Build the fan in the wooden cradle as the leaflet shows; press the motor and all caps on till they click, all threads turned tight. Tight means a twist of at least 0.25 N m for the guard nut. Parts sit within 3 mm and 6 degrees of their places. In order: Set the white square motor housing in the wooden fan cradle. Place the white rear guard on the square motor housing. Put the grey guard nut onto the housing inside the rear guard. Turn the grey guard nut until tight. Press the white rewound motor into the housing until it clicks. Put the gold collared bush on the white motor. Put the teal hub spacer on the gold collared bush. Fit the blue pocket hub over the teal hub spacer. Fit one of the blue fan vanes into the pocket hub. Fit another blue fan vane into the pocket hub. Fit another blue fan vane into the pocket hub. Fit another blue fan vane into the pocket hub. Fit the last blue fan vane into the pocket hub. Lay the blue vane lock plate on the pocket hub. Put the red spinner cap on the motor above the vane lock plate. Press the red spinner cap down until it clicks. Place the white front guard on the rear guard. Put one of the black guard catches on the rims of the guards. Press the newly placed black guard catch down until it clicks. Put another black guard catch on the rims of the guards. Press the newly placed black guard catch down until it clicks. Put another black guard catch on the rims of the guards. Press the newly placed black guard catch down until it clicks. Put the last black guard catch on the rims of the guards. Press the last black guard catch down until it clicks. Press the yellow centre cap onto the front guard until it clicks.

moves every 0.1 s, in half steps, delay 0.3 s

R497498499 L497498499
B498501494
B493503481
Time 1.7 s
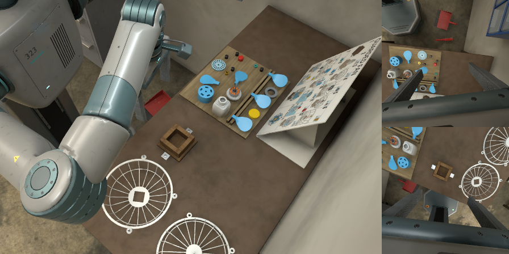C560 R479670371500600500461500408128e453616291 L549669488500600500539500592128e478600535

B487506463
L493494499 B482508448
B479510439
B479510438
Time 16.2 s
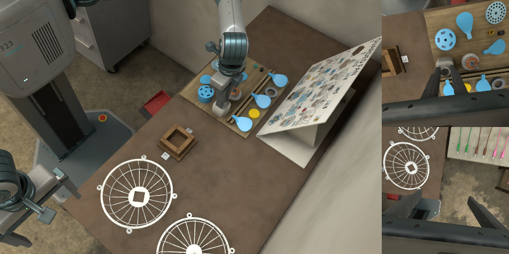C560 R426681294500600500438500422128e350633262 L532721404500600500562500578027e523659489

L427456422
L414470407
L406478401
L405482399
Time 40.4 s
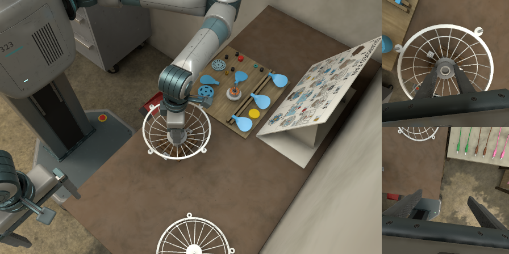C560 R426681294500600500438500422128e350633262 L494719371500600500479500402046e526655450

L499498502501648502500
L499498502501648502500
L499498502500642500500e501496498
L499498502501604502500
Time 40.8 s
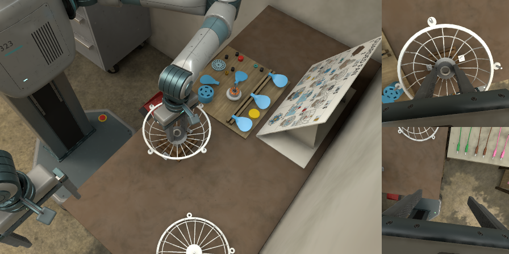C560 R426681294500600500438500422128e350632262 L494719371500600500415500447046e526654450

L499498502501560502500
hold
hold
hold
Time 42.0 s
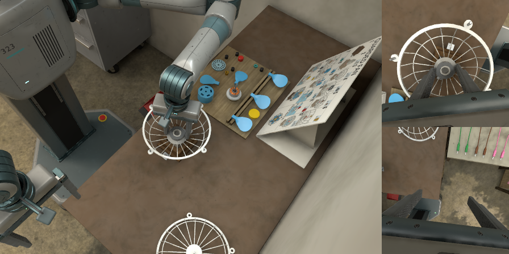C560 R426681294500600500438500422128e350634262 L494719371499600500402499520058e526654450

L498498501500376500500
L498498501500358500500
L500498500500352500500e499502498
L501498502500350500500
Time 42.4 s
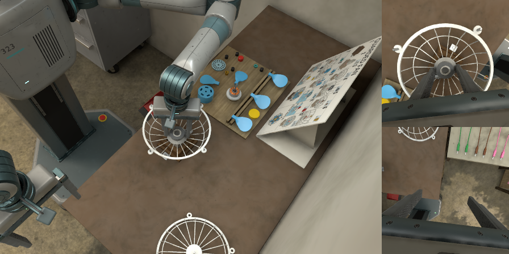C560 R426681294500600500438500422128e350634262 L494719371499600500401499484058e526654450

L501498502500350500500
L499500502500352500500e499502496
L499500502500352500500
L499500502500352500500
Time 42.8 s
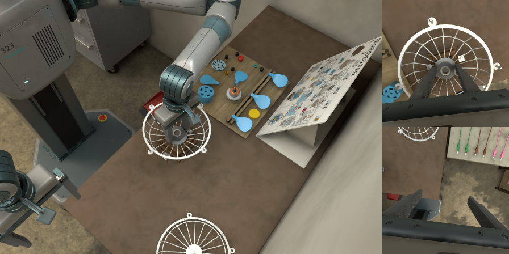C560 R426681294500600500438500422128e350633262 L494719371499600500435499424058e526654450

L499498502500350500500e500498494
L499498502500350500500
L499498502502350499500
L500496500500350500500
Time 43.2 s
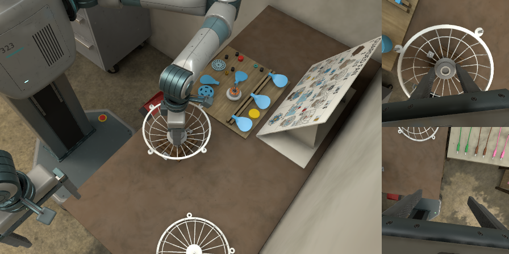C560 R426681294500600500438500422128e350633262 L494719371500600499510499401058e526655450

L498498501500350500500
L499498502500350500500
L499498502500350500500
L499500502500350500500e498502494
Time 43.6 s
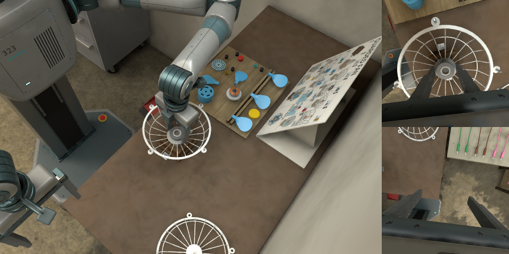C560 R426681294500600500438500422128e350635262 L494719371500600500580500440058e526654450

L499500502500352500500
L499498502500352500500
L499500502500352500500e498502494
L499498502500350500500
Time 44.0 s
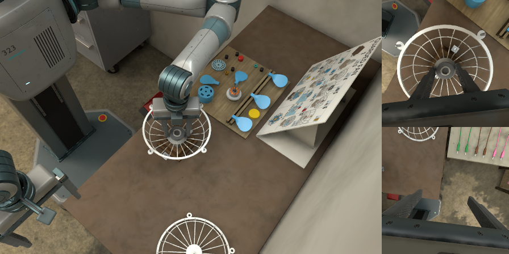C560 R426681294500600500438500422128e350634262 L494719371500600500598500517058e526655450

L499498502500350500500
L499498502500350500500e499504496
L498498501500350500500
L498498501500350500500
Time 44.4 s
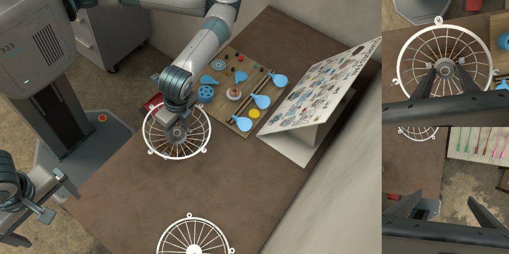C560 R426681294500600500438500422128e350633262 L494719371500600501546499589058e526655449

L498498501500350500500e500504500
L499498502500358500500
L499498502498396501500
L499498502498440501479
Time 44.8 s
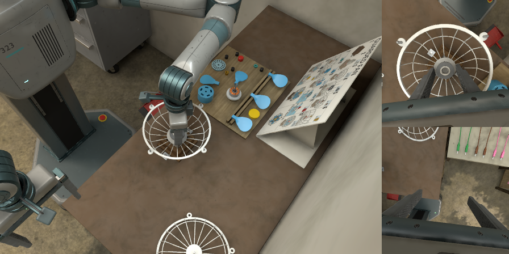C560 R426681294500600500438500422128e350633262 L494719371500600501467499594058e526656449

hold
hold
hold
L498500501500508500500
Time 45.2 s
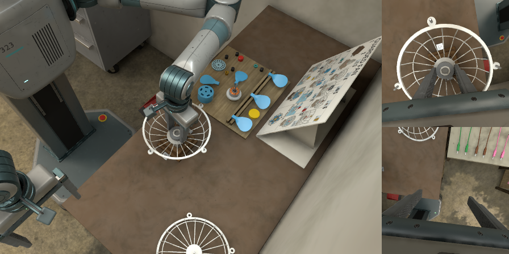C560 R426681294500600500438500422128e350633262 L494719371499600500430499571047e526656450

L499500502500546500500
L499500502500590500500e501494496
L499500502500624500500
L499500502500640500500
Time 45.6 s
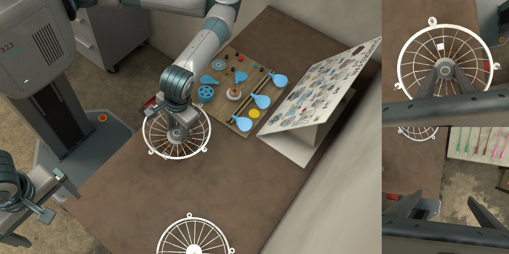C560 R426681294500600500438500422128e350633262 L494719371499600500433499574046e526656450

L499500502500648500500
L499500502500650500500e499498498
L499500502500650500500
L499500502500650500500
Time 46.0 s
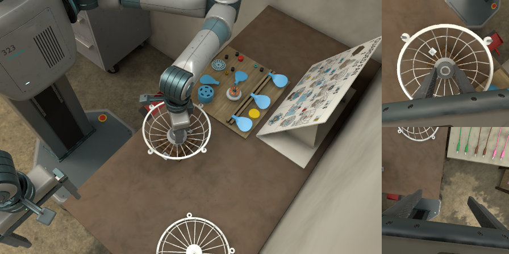C560 R426681294500600500438500422128e350634262 L494719371499600501486499599046e526656449

L499500502500650500500
L499500502500650500500
L499500502500650500500
L499500502500650500500e502496501
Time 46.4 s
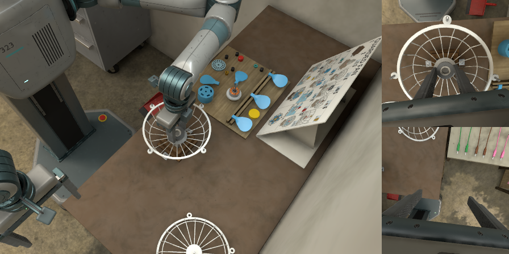C560 R426681294500600500438500422128e350633262 L494719371500600501563499578046e526655449

L499500502501650502500
L499500502501650502500
L499500502501650502500
L499500502501650502500e501496504
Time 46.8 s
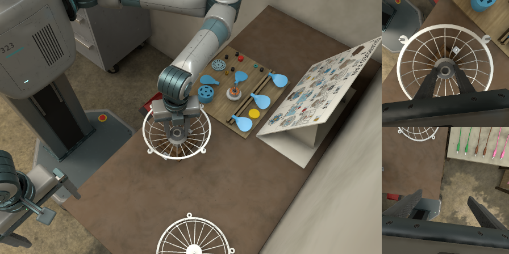C560 R426681294500600500438500422128e350633262 L494719371501600500600499507046e526655449

L499500502501650502500
L499500502500650500500
L499500502500650500500
L499500502500650500500
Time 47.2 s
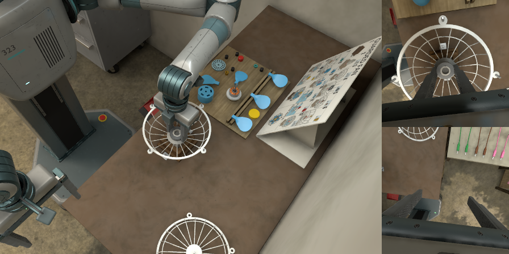C560 R426681294500600500438500422128e350634262 L494720371501600500566499425046e526654450

L499500502500650500500e500496500
L499500502502650499500
L499500502502650499500
L499500502502650499500
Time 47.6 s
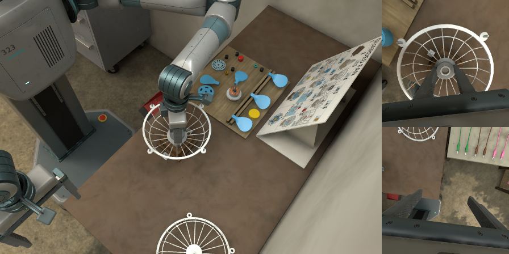C560 R426681294500600500438500422128e350634262 L494720371500600499490499400046e526655450

L499500502502650499500
L499500502500650500500
L499500502500650500500e498500494
L499500502500642500500
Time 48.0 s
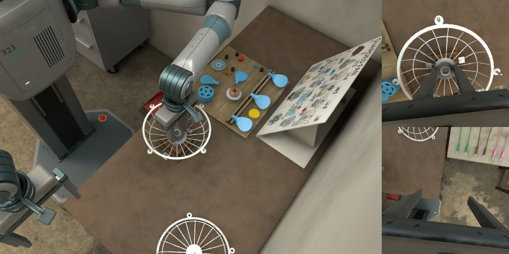C560 R426681294500600500438500422128e350634262 L494720371500600499427499431046e526654450

L499500502500604500500
L499500502500560500500
hold
hold
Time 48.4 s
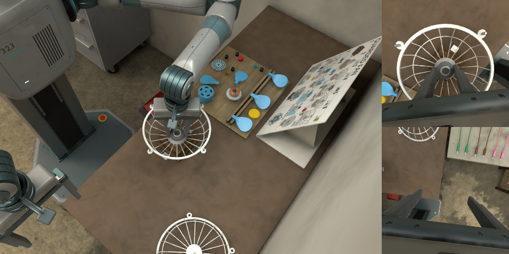C560 R426681294500600500438500422128e350633262 L494720371499600500400499504046e526654450

hold
hold
L499500502500500500512
hold
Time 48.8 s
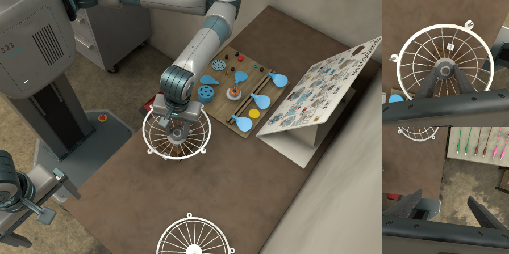C560 R426681294500600500438500422128e350633262 L494720371499600500402499522046e526654450

hold
hold
L499496502499492498500
L499496502500454500500
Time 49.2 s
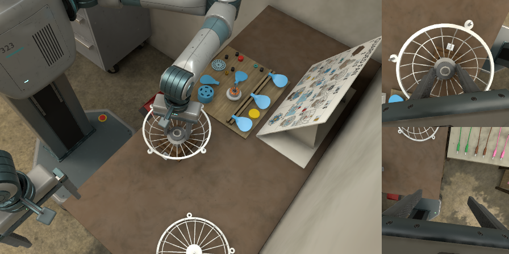C560 R426681294500600500438500422128e350633262 L494720371499600500402499522058e526654450

L498496501500410500500e501498498
L500498500500374500500
L500498500500358500500
L501496502500354500500
L499498502500352500500
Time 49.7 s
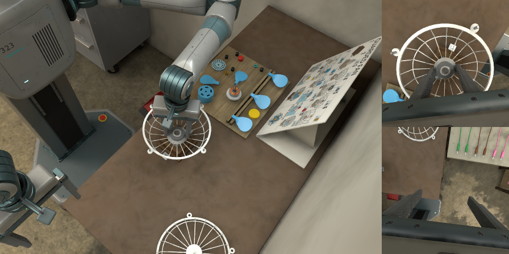C560 R426681294500600500438500422128e350634262 L494720371499600500400499494058e526654450

L499498502500350500500e499500498
L499498502500350500500
L499498502500350500500
L499500502500350500500
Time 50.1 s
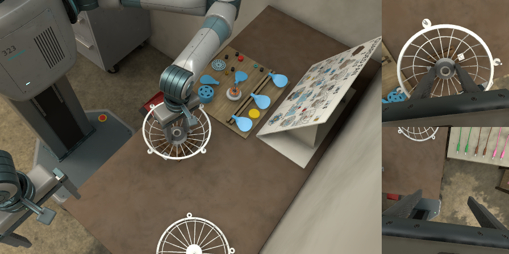C560 R426681294500600500438500422128e350634262 L494720371500600499434499425058e526655450

L501498502500350500500
L501498502500350500500e498502494
L499498502500350500500
L499498502500350500500
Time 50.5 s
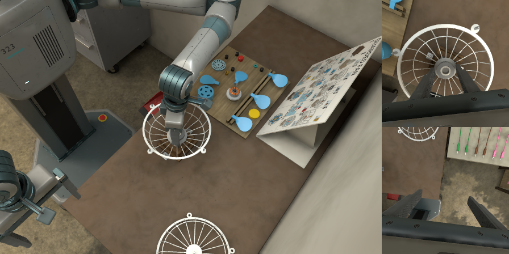C560 R426681294500600500438500422128e350634262 L494720371500600499511499401058e526655450

L499500502500350500500e500500494
L499500502500350500500
L498498501500350500500
L498496501500350500500
